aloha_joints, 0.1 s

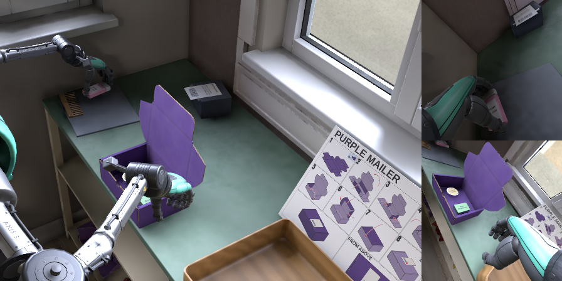R joints 19 77 -29 125 63 -49 14, 426 -249 191, 0 -1 -100, 87 50 -1, 40, tips 15 19 124, 21 74 125, 4 74 125, -13 75 122, -28 77 109. L joints 32 47 -23 62 47 -44 7, 579 493 64, 1 0 -100, -98 -20 -2, 84, tips 15 4 125, 21 -95 125, 4 -96 125, -12 -91 121, -27 -92 108. Torso joints 292. Base. Camera -32 -1057 1141, 45 64 -62, 83 -55 5
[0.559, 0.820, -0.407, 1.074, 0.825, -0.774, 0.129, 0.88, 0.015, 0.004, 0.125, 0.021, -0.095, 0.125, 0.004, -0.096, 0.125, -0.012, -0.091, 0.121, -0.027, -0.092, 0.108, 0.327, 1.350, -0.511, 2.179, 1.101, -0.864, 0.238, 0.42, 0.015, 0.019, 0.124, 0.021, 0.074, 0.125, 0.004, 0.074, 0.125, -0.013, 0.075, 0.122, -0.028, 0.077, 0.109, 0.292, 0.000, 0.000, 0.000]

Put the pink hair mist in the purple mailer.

[0.563, 0.833, -0.402, 1.097, 0.829, -0.799, 0.137, 0.73, 0.015, -0.020, 0.128, 0.020, -0.081, 0.126, 0.004, -0.089, 0.125, -0.012, -0.089, 0.121, -0.028, -0.093, 0.108, 0.328, 1.347, -0.512, 2.178, 1.100, -0.865, 0.237, 0.42, 0.015, 0.019, 0.124, 0.021, 0.075, 0.125, 0.004, 0.074, 0.125, -0.013, 0.075, 0.122, -0.027, 0.077, 0.109, 0.292, 0.000, 0.000, 0.000]
